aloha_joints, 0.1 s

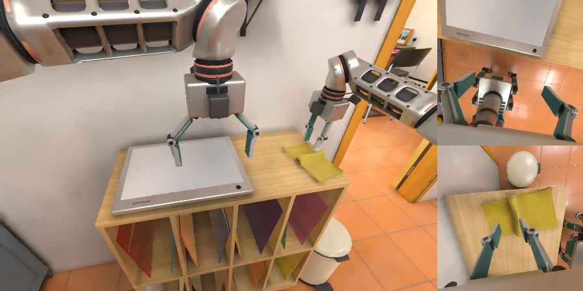R joints 87 48 -69 67 -142 119 58, 679 -474 939, 9 1 -100, -99 -13 -10, 46. L joints 119 -2 -93 78 -102 112 -137, 489 -77 1072, 0 0 -100, 0 -100 0, 144. Torso joints 249. Camera 151 -17 1351, 80 -16 -58, -20 -98 0
[2.074, -0.030, -1.627, 1.354, -1.774, 1.949, -2.399, 1.00, 1.510, 0.845, -1.207, 1.169, -2.475, 2.069, 1.021, 0.32, 0.249]

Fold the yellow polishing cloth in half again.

[2.074, -0.030, -1.627, 1.354, -1.774, 1.949, -2.399, 1.00, 1.507, 0.823, -1.265, 1.109, -2.478, 2.112, 0.970, 0.32, 0.249]
